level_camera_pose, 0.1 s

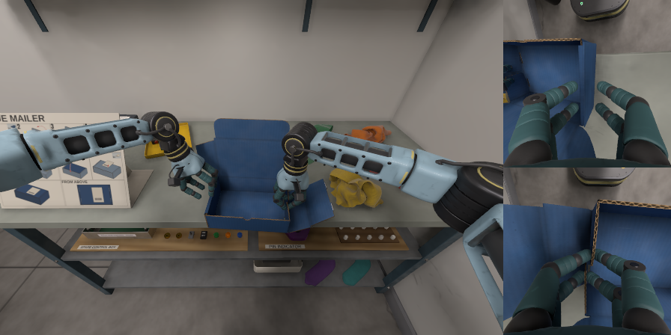R 112 458 372, 0 100 0, -100 0 -2, 0, tips 19 0 127, 19 14 130, -19 4 128, -19 -10 130. L -137 420 388, 34 94 -2, -94 34 7, 25, tips 19 21 131, 19 -21 131, -19 -21 131, -19 21 131. Base. Camera 1329, 0 65 76, 100 0 0
R528614343500600500400500498000t500500500i500500500m500500500r500500500 L466605347534594498406534507025t500500500i500500500m500500500r500500500 B500500500

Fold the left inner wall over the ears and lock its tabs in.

R528615343500600500400500498000t500510494i500489496m500488494r500511495 L464608347534594498406534507025t500499500
